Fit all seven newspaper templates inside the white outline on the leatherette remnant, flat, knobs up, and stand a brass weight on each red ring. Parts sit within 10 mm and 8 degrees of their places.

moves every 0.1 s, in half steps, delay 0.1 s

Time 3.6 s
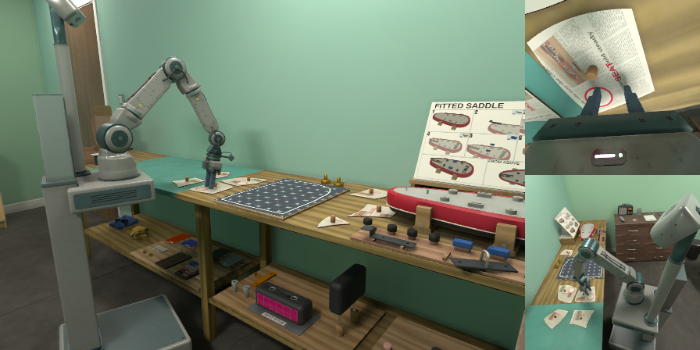C513 R433604651481598490550501414042e403470642

hold
R500496500
R502474501
R503452505
R512452524
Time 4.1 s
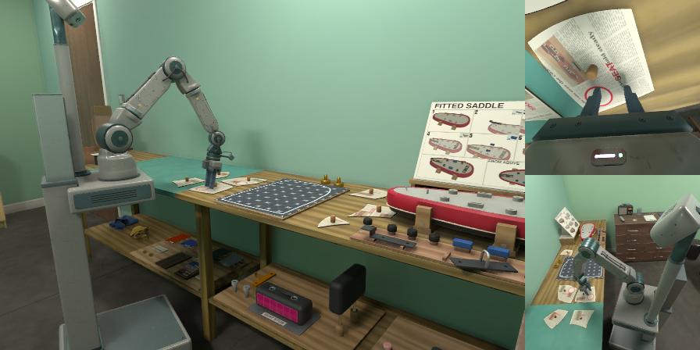C513 R433602651481598490550501414042e402469642

R519468543
R526492553
R525510551
R515530534
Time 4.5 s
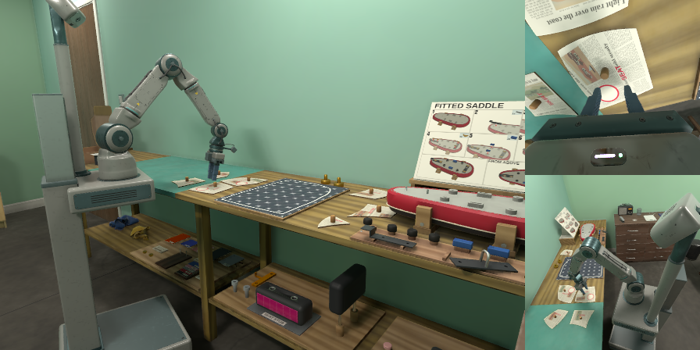C513 R436595658481598490550501414042e399467643

R506542514
R502538501
R501528498
hold
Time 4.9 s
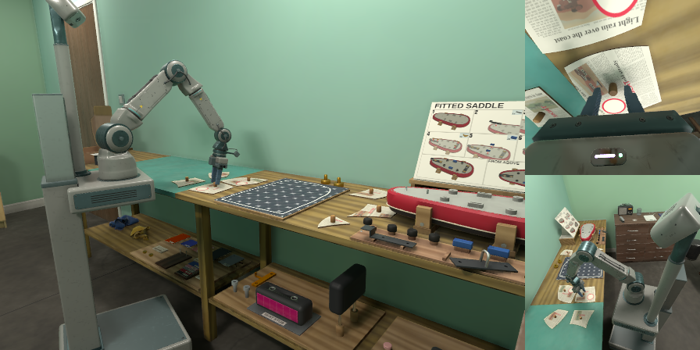C513 R438603663481598490550501414042e404474647

R500506500
R500500500
hold
R500500500500500500460
R500500500500500500460
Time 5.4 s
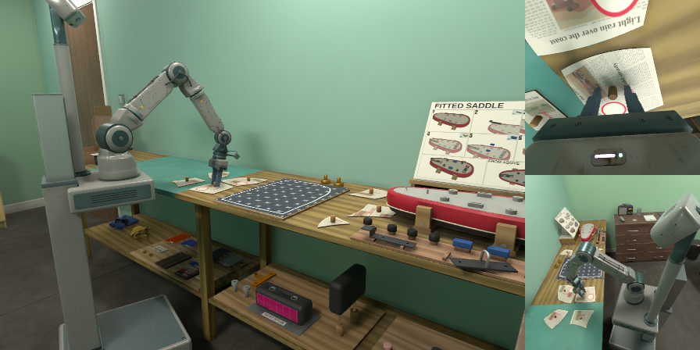C513 R438604663481598490550501414042e404474647

R500500500500500500460
R500500500500500500484
R500496500
R500476500
R503452497500506500500
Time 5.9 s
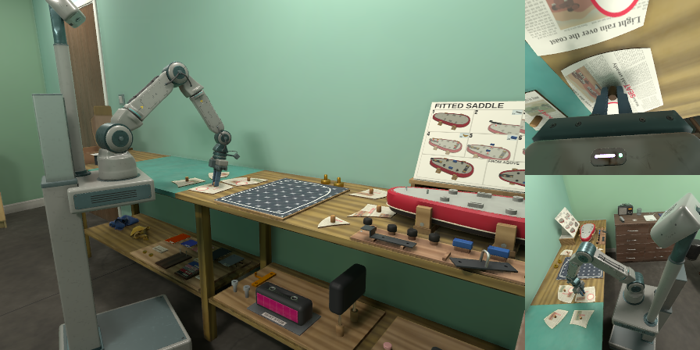C513 R438604663481598490550501414016e404474647

R513434483500524500500
R525430464500544500500
R542446441500556500500
R555468426500558500500
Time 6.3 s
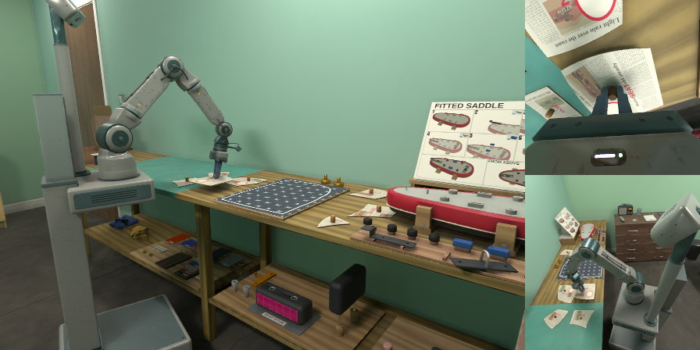C513 R441592659480598494536501407016e400468642

R561488418499558502500
R562496416499558502500
R562500416498558499500
R562500416498558499500
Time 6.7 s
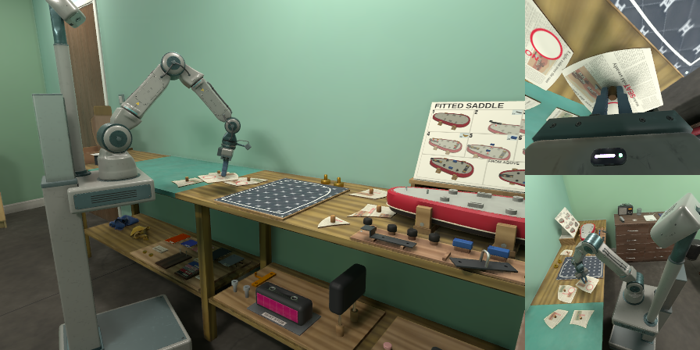C513 R453588643478597503494501400016e406467633

R562500416500558500500
R564500416500558500500e538522469
R564500416500558500500e539526472
R564500416498558499500
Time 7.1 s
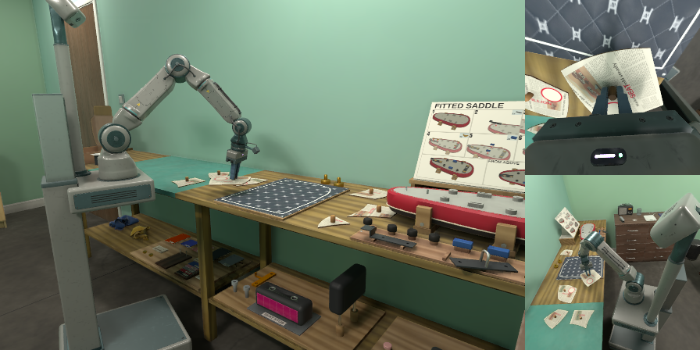C513 R468588624481597512449501414016e416472625

R564504414498558499500
R562508416500556500500
R556520427500554500500
R547530439500548500500
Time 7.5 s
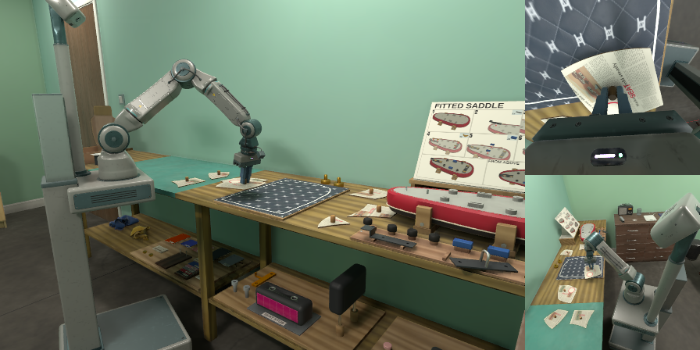C513 R480589608486597518422500438016e422477619

R529542465500532500500
R510544488501514498500
R502530501499504498500
hold
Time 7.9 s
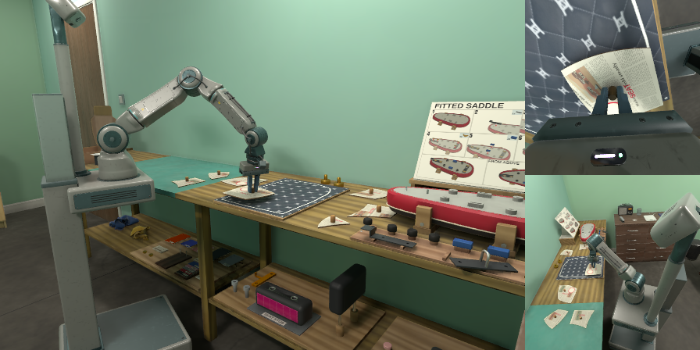C513 R487597600491597521409500459016e429484615

R500500500500500500500
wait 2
R502502499
R505506497
R505510497
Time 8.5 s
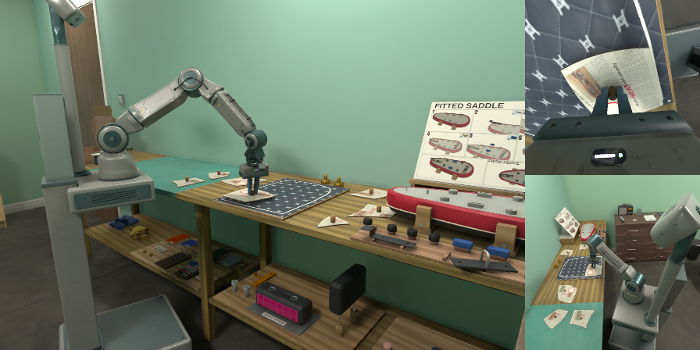C513 R487598600491597521409501459016e430485615

R501512498
R498510499
R500506500502500501526
R500502500
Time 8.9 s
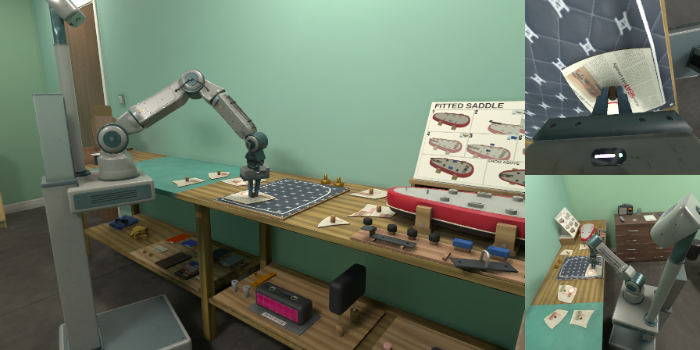C513 R487601600491597521409501459016e431487614

R500502500500500500500
hold
hold
hold
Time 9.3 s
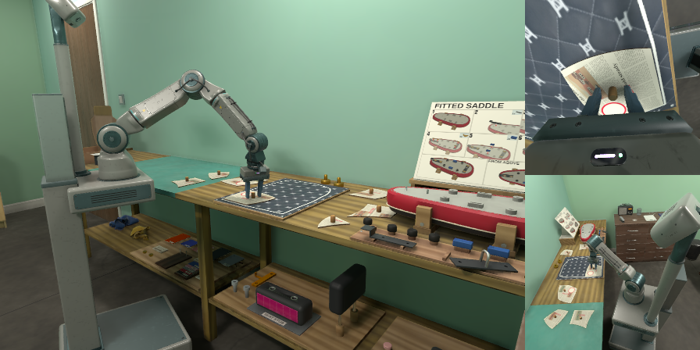C513 R487601600491597521409501459042e431487614

R498474499
R494450505
R474440526499502498500
R452452553496502499500
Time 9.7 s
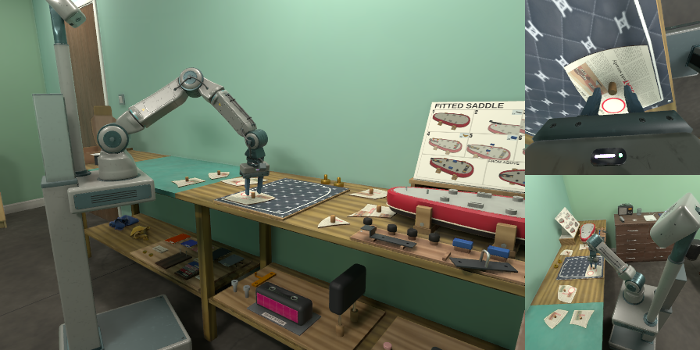C513 R487596600492597521409501459042e429484614

R433468574494502498500
R427484581494500498500e438452555
R425494580494500498500
R425500580496502499500
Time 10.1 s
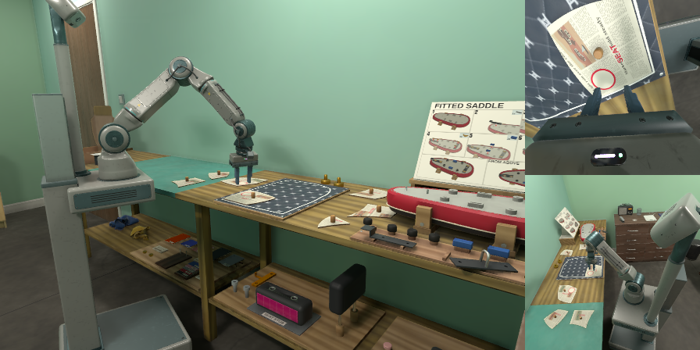C513 R474589613493598518408501460042e417472623

R425500580496502499500
R425500580496502499500
R424500582494500498500
R424500582494500498500
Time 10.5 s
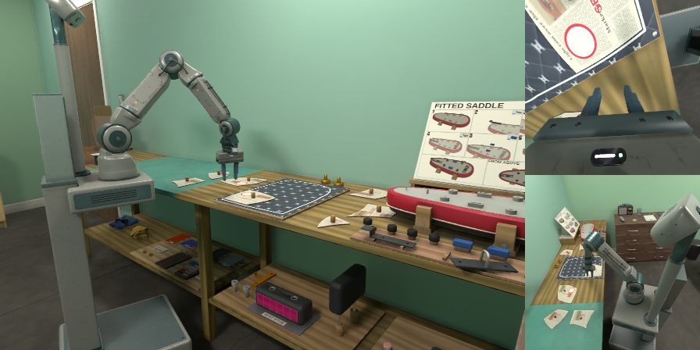C513 R459589630495599515408501461042e404465632

R424500582494502498500
R425500580
R425500580496502499500
R425500580494502498500
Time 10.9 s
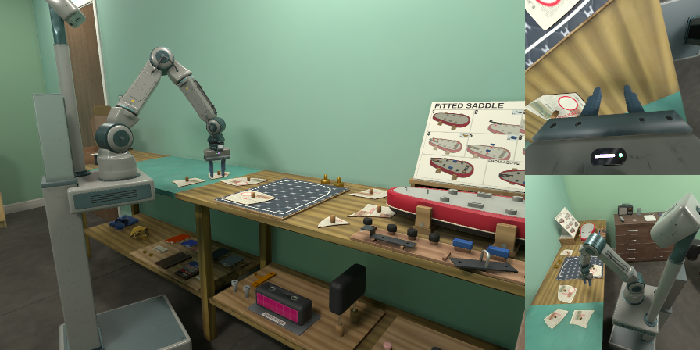C513 R441589649496599511407501462042e389460641

R424500582
R426500583496500499500
R427500581494502498500e432502541
R425500580494502498500e430506542
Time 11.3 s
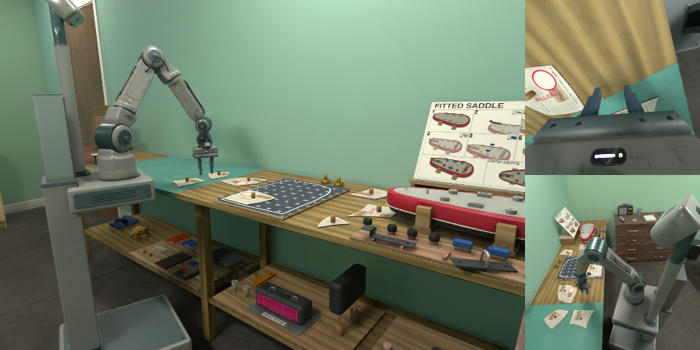C513 R425589665498600507407501463042e375459649

R424500582496502499500
R427500581496500499500
R428500577494500498500
R430500576494502498500
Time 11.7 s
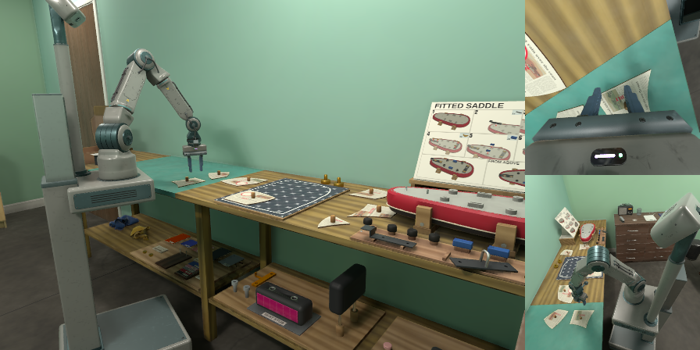C513 R409589682499600504407500464042e361461656

R440500564
R454498551498502499500
R473498528
hold
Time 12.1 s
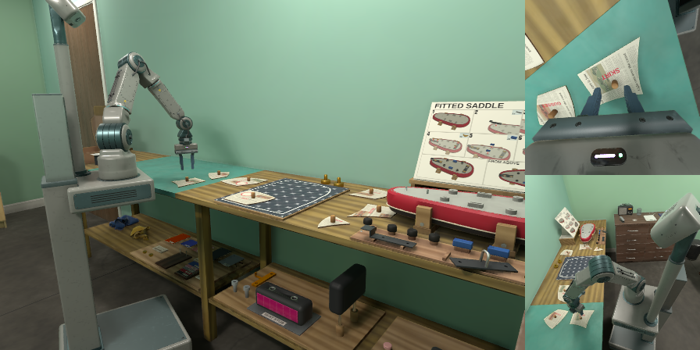C513 R398589695500600501406500465042e352463660

hold
hold
R500500500
hold
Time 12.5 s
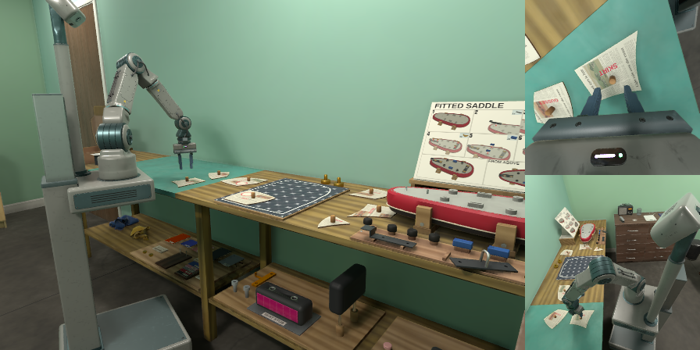C513 R397589695500600501406500465042e352463660

R501514498
R501540498
R503560497
R501564498
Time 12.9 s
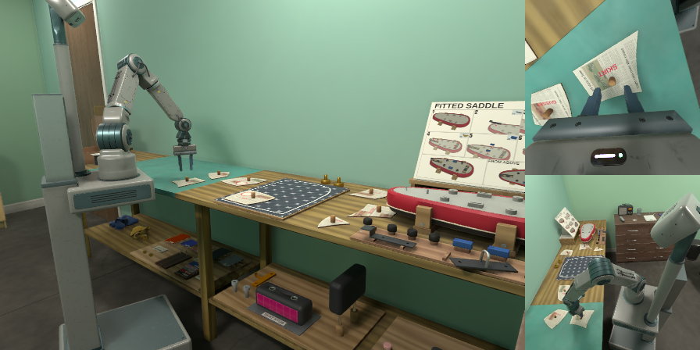C513 R397594695500600501406500465042e355467664

R501552498
R500536500
R500520500
hold
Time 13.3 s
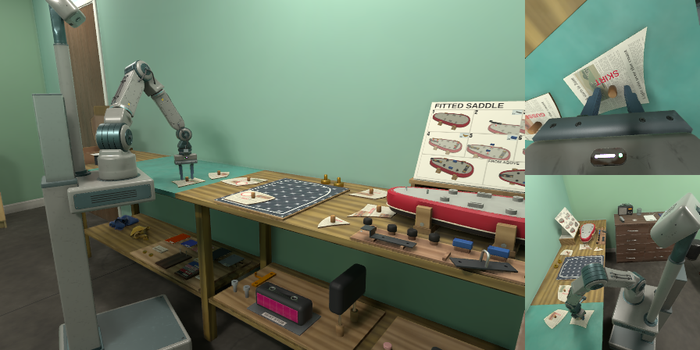C513 R397604694500600501406500465042e358471667

hold
hold
hold
R500500500500500500460
R500500500500500500460
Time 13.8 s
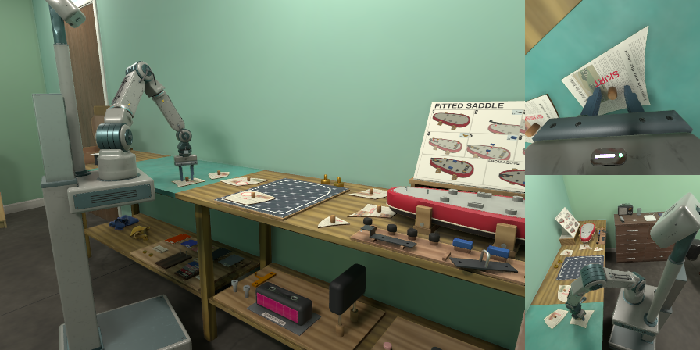C513 R397604694500600501406500465042e358471668

R500500500500500500473
hold
R502486501
R502460499
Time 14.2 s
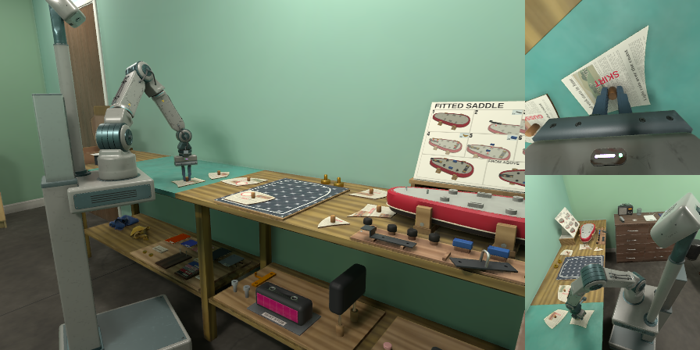C513 R397604695500600501406500465015e358471667

R512436487500508500500
R531426465500518500500
R552438444500526500500
R569462426500528500500
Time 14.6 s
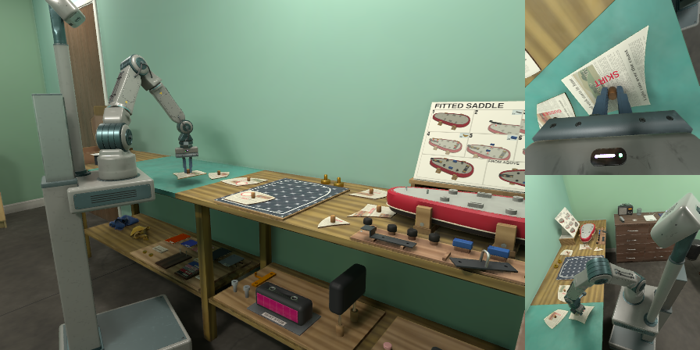C513 R401592690500600501404500473015e356465661

R578484416500530500500
R581494413500530500500e547498489
R581500413498528499500e550504492
R579500414498528499500e555506491
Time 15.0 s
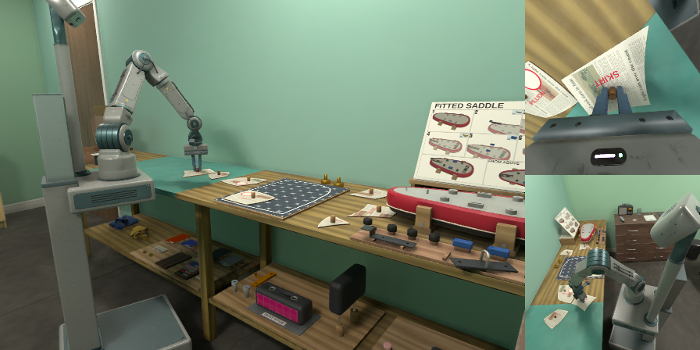C513 R418588673500600501400500494015e364461656

R581500413500528500500e560506488
R581500413500530500500e560508488
R581500415500528500500
R581500415500528500500
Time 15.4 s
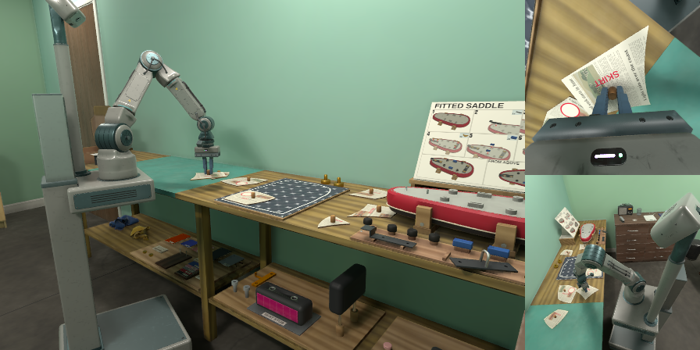C513 R435588655500600501401500515015e376463653

R579500413500528500500
R579500414498530499500
R581498415499530498500
R581498415501528498500
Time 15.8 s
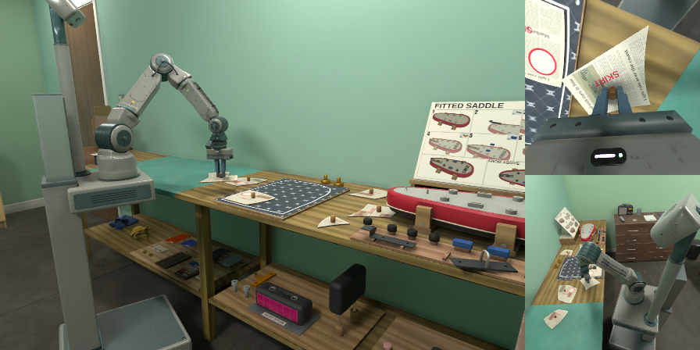C513 R453588635500600501407500537015e393468649

R579500413500528500500
R579500413500528500500
R581500415500528500500
R581498415501528498500
